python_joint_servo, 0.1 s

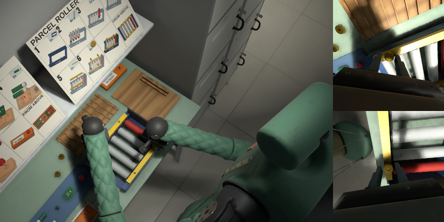R joints 1 3 -34 115 3 -113 111, 505 29 83, 2 1 -100, 97 26 2, 36. L joints 19 25 -31 102 30 -104 4, 691 200 85, 2 1 -100, -50 -87 -2, 36. Torso joints 934. Base. Camera 129 505 1742, 25 -35 -90, -75 -66 5
right.servo_j([0.019, 0.047, -0.600, 2.007, 0.047, -1.970, 1.929])
right.gripper.move(0.036)
left.servo_j([0.329, 0.436, -0.535, 1.783, 0.530, -1.808, 0.067])
left.gripper.move(0.036)
torso.move(0.934)
base.move(0.000, 0.000, 0.000)

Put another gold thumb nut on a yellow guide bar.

right.servo_j([0.002, 0.057, -0.597, 2.074, 0.042, -1.917, 1.927])
left.servo_j([0.320, 0.459, -0.510, 1.825, 0.510, -1.756, 0.073])
left.gripper.move(0.040)
